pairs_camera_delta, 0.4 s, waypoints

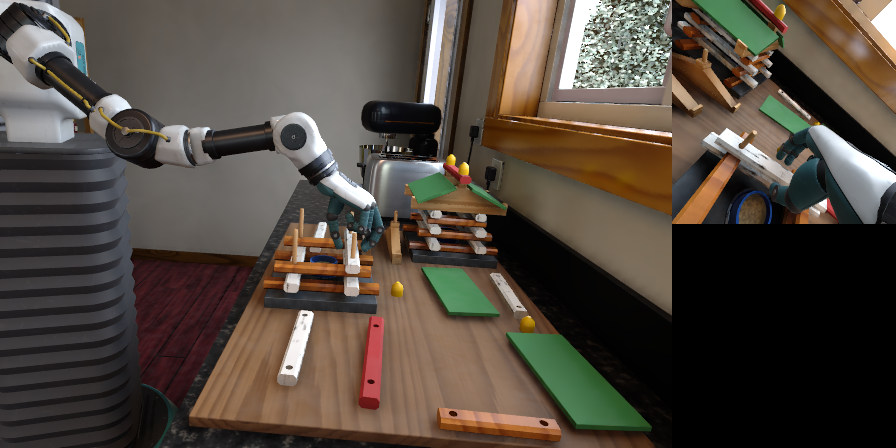R 30 34 825, -3 96 27, 100 3 0, 33, tips 15 23 124, 24 71 126, 6 71 125, -10 40 64, -21 39 58. Base. Camera 366, 6 -96 -28

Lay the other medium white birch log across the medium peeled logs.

position x=+0 y=-61 z=-1 rotation rx=+0.0 ry=+0.0 rz=-0.1 grip=-1 thumb thumb_x=+0 thumb_y=-1 thumb_z=+0 index index_x=+0 index_y=+1 index_z=+0 middle middle_x=+0 middle_y=+0 middle_z=+0 ring ring_x=+0 ring_y=+0 ring_z=+2 little little_x=+0 little_y=+0 little_z=+1
